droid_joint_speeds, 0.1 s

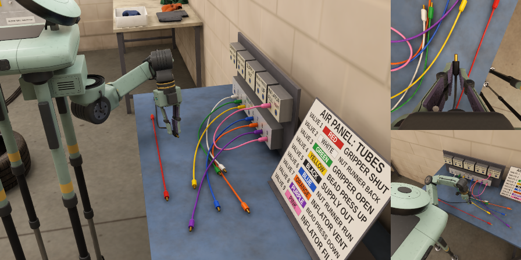R joints -45 97 56 133 -115 -97 -22, 513 -159 115, 6 -20 -98, -95 -30 0, 14. Torso joints 593. Base. Camera 395 -1401 800, 14 86 -49, 98 -18 -4

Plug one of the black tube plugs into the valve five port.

[-0.64, -0.10, -0.11, 0.13, 0.01, -0.13, -0.42, 1.00, 0.002, 0.000, 0.000, 0.00]
